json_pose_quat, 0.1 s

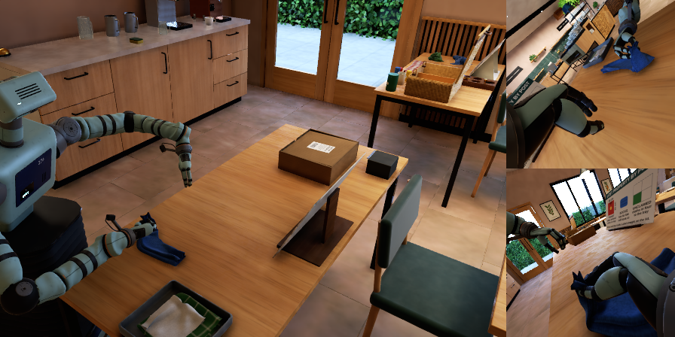R 474 81 63, -27 91 -31, 96 28 0, 2, tips 13 28 106, 18 42 105, 5 42 106. L 558 284 112, 8 -15 -98, -49 85 -17, 19, tips 13 -24 105, 17 -55 105, 3 -55 105. Base. Camera 1017 -1014 968, -13 86 -50, 99 16 2
{"right": {"position": [0.474, 0.081, 0.063], "rotation": [0.470, -0.484, -0.648, -0.353], "gripper": 0.002, "thumb": [0.013, 0.028, 0.106], "index": [0.018, 0.042, 0.105], "middle": [0.005, 0.042, 0.106]}, "left": {"position": [0.558, 0.284, 0.112], "rotation": [0.021, -0.258, 0.962, -0.085], "gripper": 0.019, "thumb": [0.013, -0.024, 0.105], "index": [0.017, -0.055, 0.105], "middle": [0.003, -0.055, 0.105]}, "base": [0.000, 0.000, 0.000]}

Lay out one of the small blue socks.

{"right": {"position": [0.476, 0.076, 0.062], "rotation": [0.475, -0.484, -0.641, -0.359], "gripper": 0.000, "thumb": [0.015, 0.049, 0.098], "index": [0.016, 0.029, 0.100], "middle": [0.004, 0.036, 0.102]}, "left": {"position": [0.558, 0.283, 0.112], "middle": [0.003, -0.054, 0.105]}}
